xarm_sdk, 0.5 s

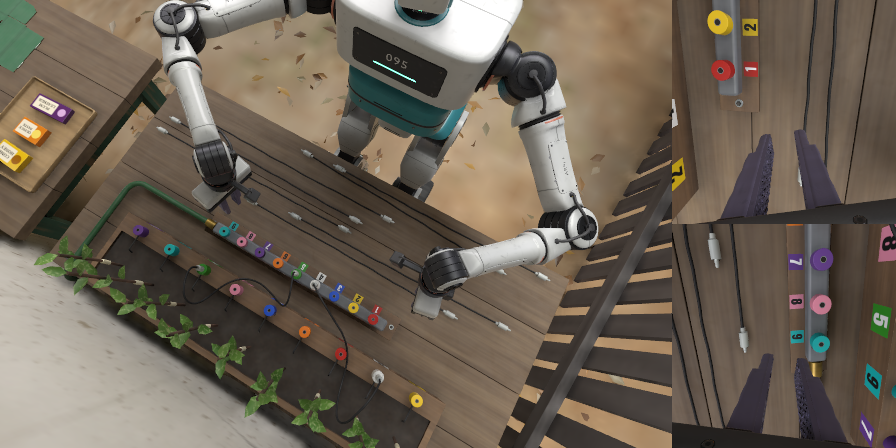R 534 -230 130, 11 -11 -99, 97 -18 13, 24. L 502 293 117, 13 8 -99, -97 -18 -14, 24. Base. Camera 632 154 1040, -20 -13 -97, -50 86 -2
right.set_servo_cartesian([533.6, -230.4, 130.4, 172.3, 5.0, 78.6])
right.set_gripper_position(162)
left.set_servo_cartesian([502.3, 292.7, 116.7, -171.8, 3.1, -79.1])
left.set_gripper_position(161)
base.move(0.0, 0.0, 0.0)

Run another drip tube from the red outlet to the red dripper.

right.set_servo_cartesian([499.6, -227.4, 97.8, 178.2, 21.8, 87.7])
left.set_servo_cartesian([488.1, 357.4, 93.4, -178.3, 21.6, -88.0])
